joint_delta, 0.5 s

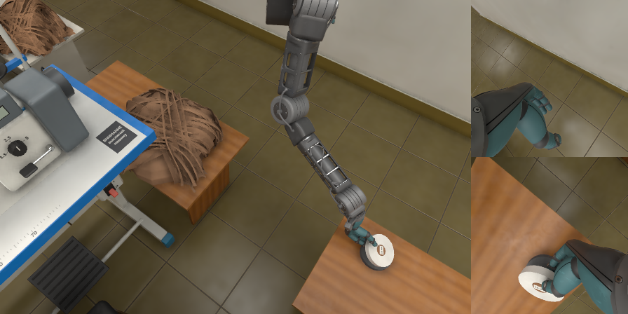R joints -9 17 45 69 32 -48 152, 336 -702 494, 81 -44 -40, -35 18 -92, 11, tips 15 33 124, 20 58 125, 4 59 125, -13 59 121. L joints -44 28 20 121 34 -83 128, 238 419 576, 36 -46 -81, 51 -63 59, 50, tips 15 -14 124, 21 -79 126, 4 -79 125, -12 -79 122. Torso joints 215. Base. Camera -101 -1097 1611, -5 53 -84, 100 9 0

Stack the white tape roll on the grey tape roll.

R535531480445462443528507t500495500i500504500m500505500r500504500 L501500500500500500500500t500501499i500500500r500500500 B500500500
